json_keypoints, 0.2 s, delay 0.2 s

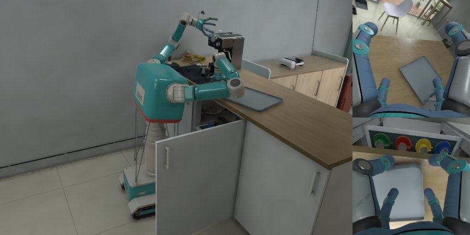R 385 -167 915, 12 4 -99, 52 85 9, 68, tips 0 -41 123, 41 0 123, 0 41 123, -41 0 123. L 484 165 1250, 84 -48 -24, 9 -31 95, 120, tips 0 67 123, 66 0 123, 0 -66 123, -67 0 123. Base. Camera -593 -1846 1618, 34 84 -43, 93 -36 3
{"right": {"points": [370.7, -171.0, 1034.2, 362.2, -204.1, 911.0, 407.7, -128.9, 919.3], "thumb": [0.0, -40.8, 123.2], "index": [41.4, 0.0, 123.4], "middle": [0.0, 40.9, 122.8], "ring": [-41.0, 0.0, 123.2]}, "left": {"points": [383.2, 222.8, 1278.5, 491.1, 143.7, 1315.6, 477.9, 187.0, 1183.4], "thumb": [0.0, 66.7, 123.2], "index": [66.3, 0.0, 123.4], "middle": [0.0, -66.4, 123.1], "ring": [-66.7, 0.0, 123.3]}, "base": [0.0, 0.0, 0.000]}

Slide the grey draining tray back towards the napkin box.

{"right": {"points": [374.3, -170.5, 1033.2, 365.2, -203.8, 910.0, 410.8, -128.5, 918.1], "thumb": [0.0, -40.5, 123.1], "index": [41.7, 0.0, 123.4], "middle": [0.0, 41.7, 122.9], "ring": [-41.5, 0.0, 123.0]}, "left": {"points": [387.2, 223.1, 1276.8, 495.2, 143.9, 1313.6, 481.5, 187.2, 1181.3], "index": [66.6, 0.0, 123.3], "middle": [0.0, -66.7, 123.0], "ring": [-66.3, 0.0, 123.2]}, "base": [85.1, -2.9, 0.157]}
